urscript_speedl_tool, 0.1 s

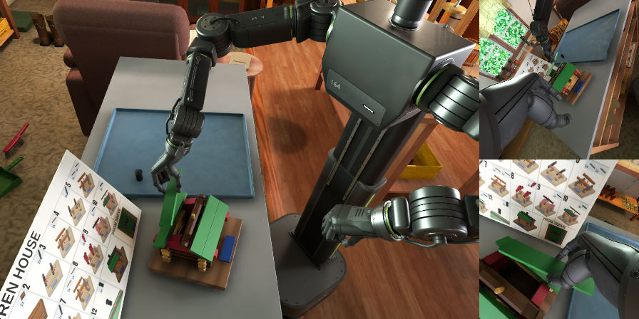R -112 692 527, 31 88 -35, -94 34 5, 18, tips 13 17 105, 13 58 106, 6 38 53, -8 36 47, -18 35 43. L 251 535 319, -2 100 -3, 85 1 -53, 17, tips 12 -18 104, 12 -60 105, 6 -36 62, -8 -34 55, -18 -33 50. Base. Camera 861, 8 72 69, 99 -11 0

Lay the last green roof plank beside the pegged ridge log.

speedl(in_tool([0.041, -0.081, 0.069, -0.03, 0.15, 0.25]), a=5) # right
rq_move(246) # right
set_thumb([0.000, 0.000, 0.000]) # right
set_index([0.000, 0.000, 0.000]) # right
set_middle([0.000, 0.000, 0.000]) # right
set_ring([0.000, 0.000, 0.000]) # right
set_little([0.000, 0.000, 0.000]) # right
speedl(in_tool([0.000, 0.000, 0.000, 0.00, 0.00, 0.00]), a=5) # left
rq_move(201) # left
set_thumb([0.000, 0.000, 0.000]) # left
set_index([0.000, 0.000, 0.000]) # left
set_middle([0.000, 0.000, 0.000]) # left
set_ring([0.000, 0.000, 0.000]) # left
set_little([0.000, 0.000, 0.000]) # left
set_base([0.000, 0.000, 0.00])
